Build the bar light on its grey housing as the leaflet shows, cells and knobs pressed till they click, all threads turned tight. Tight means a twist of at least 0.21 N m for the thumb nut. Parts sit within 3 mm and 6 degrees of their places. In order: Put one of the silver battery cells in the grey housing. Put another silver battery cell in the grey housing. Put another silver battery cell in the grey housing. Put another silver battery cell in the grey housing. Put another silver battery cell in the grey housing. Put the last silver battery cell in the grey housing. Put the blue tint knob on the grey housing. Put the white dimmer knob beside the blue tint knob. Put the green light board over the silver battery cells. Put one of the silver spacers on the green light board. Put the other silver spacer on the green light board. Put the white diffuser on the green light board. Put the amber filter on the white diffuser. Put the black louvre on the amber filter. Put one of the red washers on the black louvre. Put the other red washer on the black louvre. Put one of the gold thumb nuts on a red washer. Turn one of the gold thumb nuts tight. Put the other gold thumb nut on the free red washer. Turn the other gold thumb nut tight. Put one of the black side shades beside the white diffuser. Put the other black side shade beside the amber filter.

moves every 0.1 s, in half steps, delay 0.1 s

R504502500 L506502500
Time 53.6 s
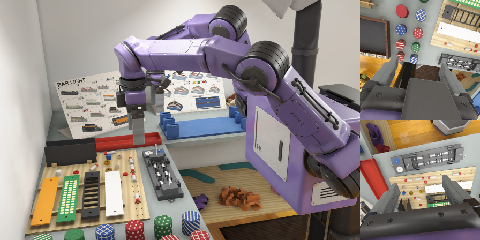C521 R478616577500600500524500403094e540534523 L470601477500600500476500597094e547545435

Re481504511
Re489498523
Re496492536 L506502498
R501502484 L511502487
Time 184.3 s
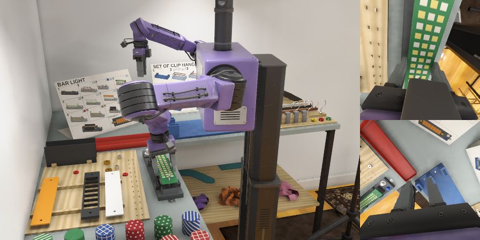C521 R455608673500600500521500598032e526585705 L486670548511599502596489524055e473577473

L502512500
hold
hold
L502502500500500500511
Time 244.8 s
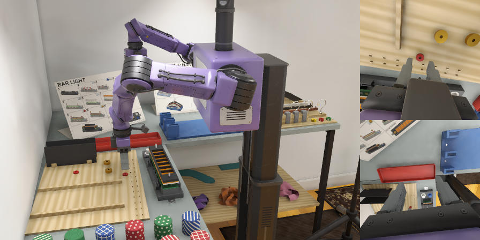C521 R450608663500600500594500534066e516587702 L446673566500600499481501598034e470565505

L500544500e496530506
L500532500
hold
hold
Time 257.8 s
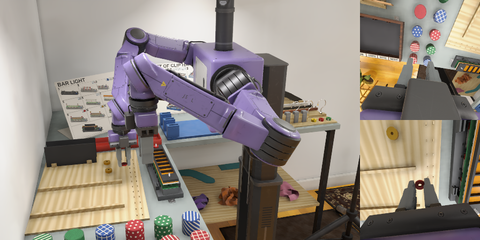C521 R451659547500600500596500529021e455560619 L478607456500600500476500597032e552587437

R621472449500504498500
R621472449500504498500
R619474448500504498500e534474436
R615482450500504498500e536482436
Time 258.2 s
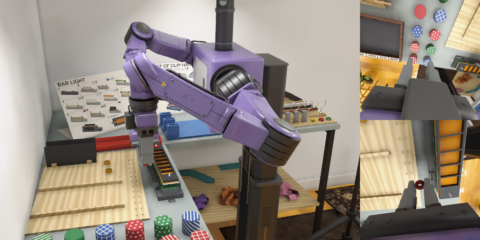C521 R474654537500600501596500526021e462552606 L478607456500600500476500597032e552587437

R605494456500504500500e533492438
R580512466
R555526477498502500500
R529524488
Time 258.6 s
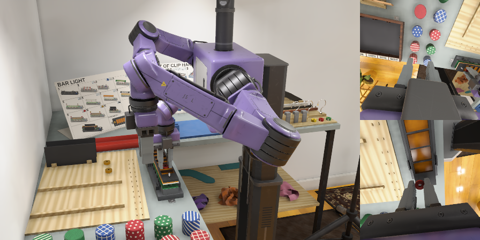C521 R488654531500600501597500525021e466551598 L478607456500600500476500597032e552587437

hold
hold
hold
hold
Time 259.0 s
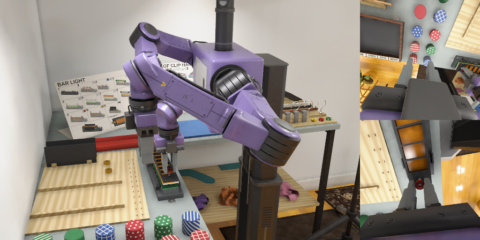C521 R490657530500600500597500525021e467552594 L478607456500600500476500597032e552587437

hold
R500502500
R498506502e494512502
R498512502500502498500e488520505
R498514502e486526505
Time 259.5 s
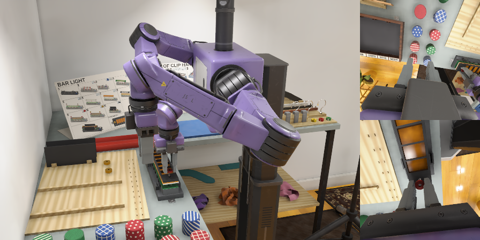C521 R490658530500600500597500524021e467554595 L478607456500600500476500597032e552588437

R500514500e488524503
R500512500e494516500
R500512500e498512496
R500512502e500508494
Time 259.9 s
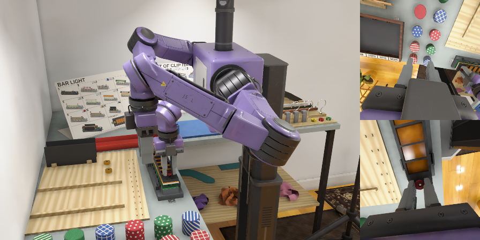C521 R490660530501600500597499524021e465557595 L478607456500600500476500597032e552587437

R502514502e498512496
R502512502e494516500
R500510500e494516502
Re496510502
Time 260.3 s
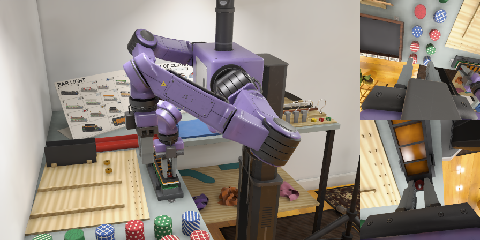C521 R490662531501600500597499524021e465559595 L478607456500600500476500597032e552587437

hold
hold
hold
R500500500500500500520
hold
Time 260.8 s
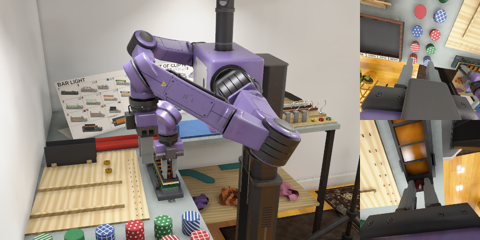C521 R490662530501600500597499524032e464560595 L478607456500600500476500597032e552587437

hold
hold
R498490504
R494470508500498500500
R477458517500492500500e488480533
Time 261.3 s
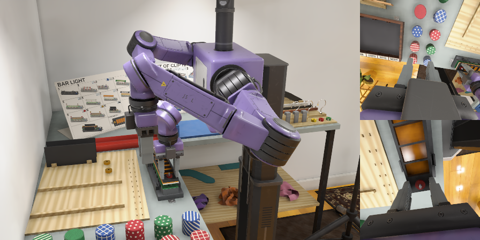C521 R490662530501600500597499524041e464560595 L478607456500600500476500597032e552587437

R454458532500484500500e479484553
R427474548500478502500e468496572
R404494565500472500500e463510586
R392512574502468500500e463520594
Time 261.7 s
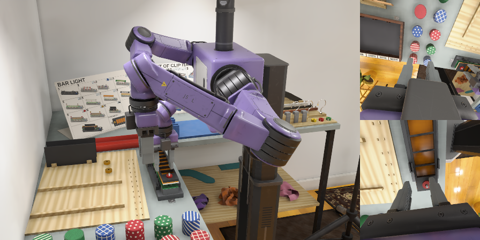C521 R482656536501600500595499532041e460557607 L478607456500600500476499597032e552587437

R386524578502466500500e467530592
R385530580502464502500e471538593
R386532578500464502500
R388534578500466502500
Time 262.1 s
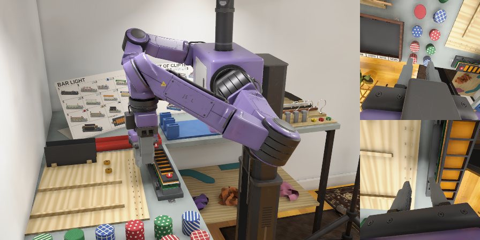C521 R463659548501600500586499551041e454563622 L478607456500600500476500597032e552587437

R386534578500466500500
R386532578502466500500e494538574
R386532578502466500500e496546568
R396528572500468502500
